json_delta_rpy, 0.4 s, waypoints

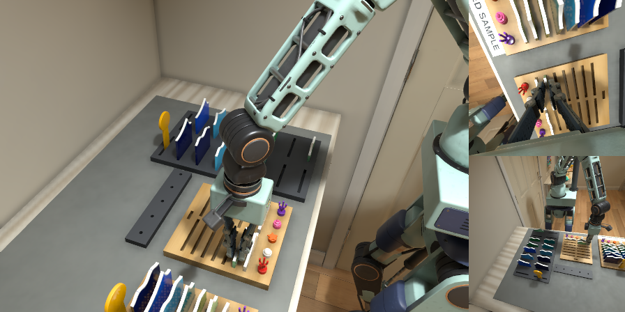R 428 287 70, 1 0 -100, 100 1 1, 12. Base. Camera 308 710 688, 23 -72 -65, -94 -34 4

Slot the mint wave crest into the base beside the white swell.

{"arm": {"position": {"x": -1.6, "y": -9.0, "z": 24.1}, "rotation": {"roll": 0.1, "pitch": 0.0, "yaw": 0.0}}}
